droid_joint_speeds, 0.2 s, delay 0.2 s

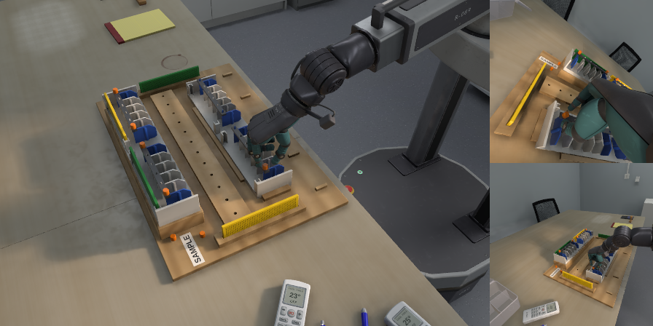R joints -5 82 45 -15 -47 27, 679 39 95, 0 3 -100, 97 -26 0, 6, tips 15 30 122, 15 66 123, 7 36 86, -8 31 77, -18 31 68. Torso joints 621. Base. Camera 1009 598 774, -31 -62 -73, -89 46 -1

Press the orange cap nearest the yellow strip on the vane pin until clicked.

[0.05, -0.06, -0.073, 0.22, 0.23, -0.05, 0.93, 0.000, 0.000, 0.000, 0.000, 0.000, 0.000, 0.000, 0.000, 0.000, 0.000, 0.000, 0.000, 0.000, 0.000, 0.000, 0.000, 0.000, 0.000, 0.00]
